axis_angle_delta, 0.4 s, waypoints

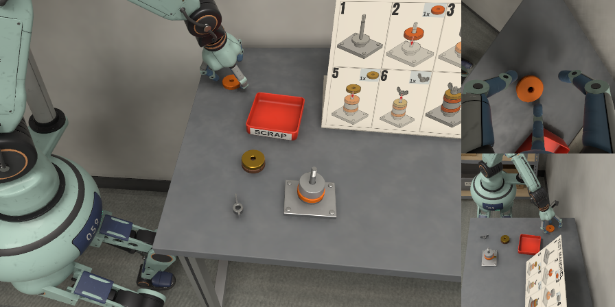R 356 377 30, 13 39 -91, 97 15 21, 76, tips 0 -46 147, 40 23 146, -40 23 147. Base. Camera 511 -375 624, -16 62 -77, 99 14 -9

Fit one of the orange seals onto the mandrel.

position: 0.2 0.6 -1.0; rotation: 0.71 -0.67 -0.20 0.2; gripper: 7.6; index: 0.0 0.0 0.0; middle: 0.0 0.0 0.0
base: 0.0 0.0 0.0
